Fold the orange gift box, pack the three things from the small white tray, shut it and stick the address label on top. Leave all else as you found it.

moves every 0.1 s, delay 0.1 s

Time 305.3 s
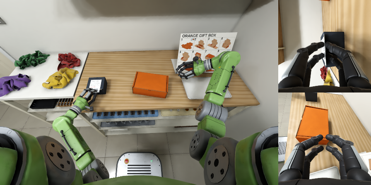C556 R565633378426562525516480597006t518489646i518511646m482511647r482489646e576614297 L422654355535517592493598484000t518507647i518492647m482493648r482510647e452642241 E500556

Lt500481488i500528482m500529481r500471482
Lt500469478i500541467m500542466r500457468
Lt500466475i500542464m500543463r500456465
Li500540467r500459469
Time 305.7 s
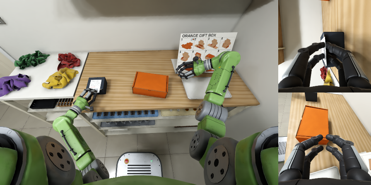C556 R565633378426562525516480597006t518489646i518511646m482511647r482489647e576614296 L422654355535518592493598484000t518505646i518495645m482495646r482506644e452642240 E500556

Lr500460470
Li500540466r500463472
hold
L499497498
L497493493
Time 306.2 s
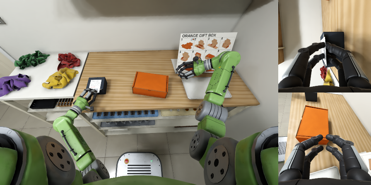C556 R565633378426562525516480597006t518489646i518511646m482511647r482489647e576614296 L422654355534518592493598483000t518505646i518496645m482496646r482505644e453642240 E500556

L494488487
L493483484m500540466r500460469
L493479483501500499500m500536469r500456465
L495479483
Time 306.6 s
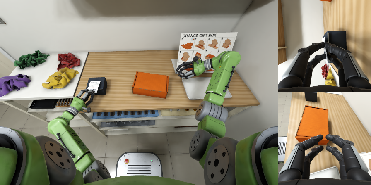C556 R565632378426562525516480597006t518489646i518511646m482511647r482489647e576614296 L420648350535517592494598484000t518505645i518495645m482500644r482508646e454641240 E500556

L495474485
L497468493
L500469501
L501479502
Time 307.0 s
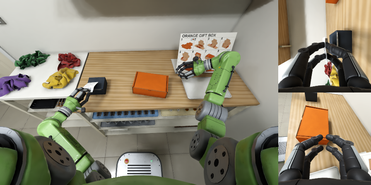C556 R565633378426562525516480597006t518489646i518511646m482511647r482489647e576614297 L419636347535518592494598484000t518505645i518495645m482499644r482508646e454639240 E500556

hold
Lr500456464
hold
hold
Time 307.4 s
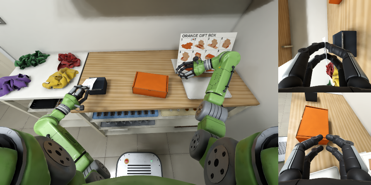C556 R565633378426562525516480597006t518489646i518511646m482511647r482489647e576614297 L419634347535517592494598484000t518505645i518495645m482499644r482508646e454639240 E500556

hold
B501504504
B502514513
B502523521
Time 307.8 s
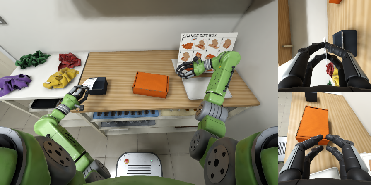C556 R564633378425561525516480597006t518489646i518511646m482511647r482489647e574614297 L418634347535517592493598484000t518505645i518495645m482499644r482508646e452639240 E500556

Li500540467m500536470 B502523521
B501513512
hold
hold
